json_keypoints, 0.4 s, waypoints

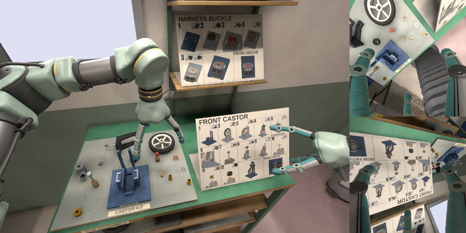R 446 -322 239, 44 56 -70, -11 81 58, 142, tips 0 -82 147, 71 41 147, -71 41 147. L 444 86 279, 0 0 -100, 0 -100 0, 142, tips 0 82 147, 71 -41 147, -71 -41 147. Base. Camera 112 4 615, 80 5 -60, 6 -100 0
{"right": {"points": [392.2, -389.3, 322.3, 454.4, -387.2, 191.5, 436.8, -256.5, 285.7], "thumb": [0.0, -81.8, 146.7], "index": [70.7, 40.8, 146.7], "middle": [-70.7, 40.8, 146.7]}, "left": {"points": [444.1, 85.4, 399.4, 444.0, 4.5, 279.3, 443.9, 166.6, 279.4], "thumb": [0.0, 82.0, 146.6], "index": [71.1, -41.0, 146.5], "middle": [-71.1, -41.1, 146.5]}, "base": [0.0, 0.0, 0.000]}

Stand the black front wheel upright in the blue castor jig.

{"right": {"points": [392.9, -390.4, 321.7, 455.0, -388.1, 190.9, 437.5, -257.5, 285.3]}, "left": {"points": [468.4, 77.5, 368.2, 474.7, 8.8, 246.4, 466.3, 152.8, 250.2], "thumb": [0.0, 69.4, 146.7], "index": [59.9, -34.7, 146.7], "middle": [-59.9, -34.7, 146.7]}, "base": [-0.1, 0.1, 0.000]}
